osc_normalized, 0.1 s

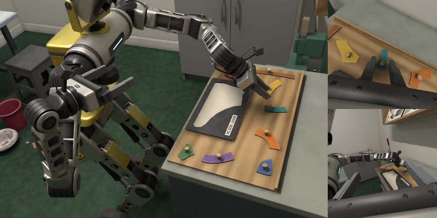R 246 -267 336, 46 89 -7, 89 -45 10, 110. L 612 38 85, 68 12 -72, 17 -98 0, 32. Base. Camera 631 -850 809, -31 68 -66, 94 31 -12

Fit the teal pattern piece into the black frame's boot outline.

[0.000, 0.000, 0.000, 0.000, 0.000, 0.000, -1.00, 0.004, -0.003, -0.015, 0.000, 0.000, 0.000, 0.43, 0.000, 0.000, 0.000]
